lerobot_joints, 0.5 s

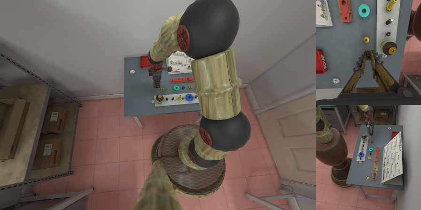R joints -21 14 27 106 0 33 -71, 491 179 115, 0 -1 -100, -100 -5 0, 16. Torso joints 231. Camera 33 192 896, 36 -2 -93, -4 -100 0
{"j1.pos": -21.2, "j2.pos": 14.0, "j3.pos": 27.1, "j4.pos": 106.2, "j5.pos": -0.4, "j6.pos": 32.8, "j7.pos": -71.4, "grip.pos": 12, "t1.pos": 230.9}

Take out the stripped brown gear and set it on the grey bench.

{"j1.pos": -22.3, "j2.pos": 20.7, "j3.pos": 30.4, "j4.pos": 102.7, "j5.pos": 0.4, "j6.pos": 25.9, "j7.pos": -71.1, "grip.pos": 7, "t1.pos": 230.8}
